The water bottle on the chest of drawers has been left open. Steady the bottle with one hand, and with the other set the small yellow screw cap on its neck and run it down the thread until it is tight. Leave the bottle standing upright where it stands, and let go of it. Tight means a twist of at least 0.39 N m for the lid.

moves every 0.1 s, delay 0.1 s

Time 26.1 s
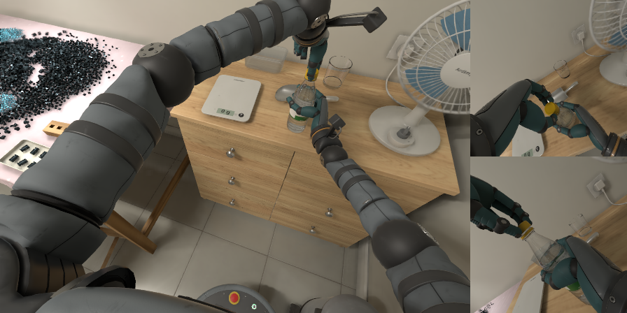C557 R540612379428508569568486572027t515531622i521584626m505562625r488572622l473579609e559588267 L545586373514599501459507409024t516472624i524433625m506432625r491460559l479460554e472548313

Rr500501500 L499500499500526499500
L499500498500522500500i499509498r499499499l500499498
L499500497500518500500t500490498i499505499m500505499r500499499l500499499
Lt500498500i500501500m500501500r500500501l500500501
Rr500499500 L498500496501503500500t500501500i500499500m500499500r500501501l500501501
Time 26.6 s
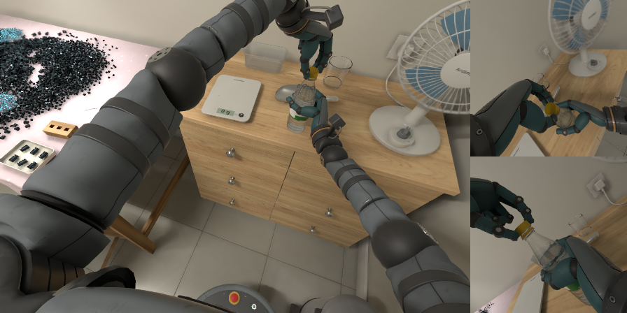C557 R540612379428508569568486572027t516531622i521584626m505562625r488573622l473579609e559588267 L545586373513599494421507439025t515473624i524433625m506433625r490459557l478458551e478548310

Lt500501500i500498500m500498500
Lt500501500i500498500m500498500
Lt500502500i500497500m500497500
Rr500501500 Lt500504500i500497500m500496500
Lm500498500
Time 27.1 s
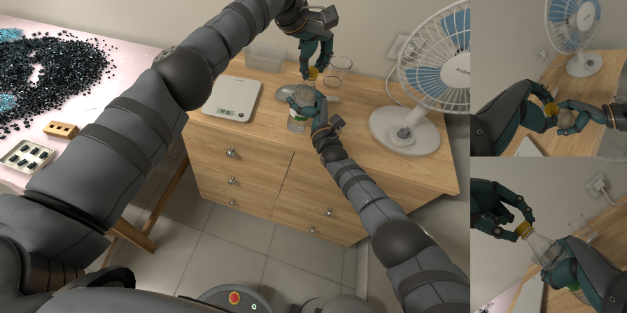C557 R540612379428508569568486572027t516531622i521584626m505562625r488572622l473579609e559588267 L545586373513599494420507441030t515475624i524430625m506430625r490460558l478459552e479547310

Lt500503500m500499500r500500502l501501502
Li500499500l501501504
Rr500499500 Lr500499505l500501503
Lm500499500r500500504
Lr500501503l500500502
